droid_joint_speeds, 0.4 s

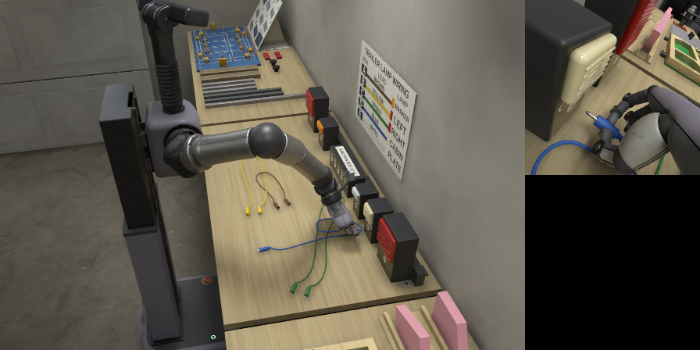R joints 124 34 20 102 69 61 -12, 538 -305 850, 39 0 -92, -1 -100 0, 2, tips 17 29 90, 17 48 92, 5 39 52, -8 37 47. Torso joints 735. Base. Camera 112 -1310 1845, 12 80 -59, 98 -18 -4

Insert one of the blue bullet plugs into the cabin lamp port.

[-0.06, -0.05, 0.06, -0.19, 0.15, -0.02, -0.24, 1.00, 0.000, 0.000, 0.000, 0.000, 0.000, 0.000, 0.000, -0.002, 0.002, 0.000, 0.000, 0.000, 0.000, 0.000, 0.000, 0.000]
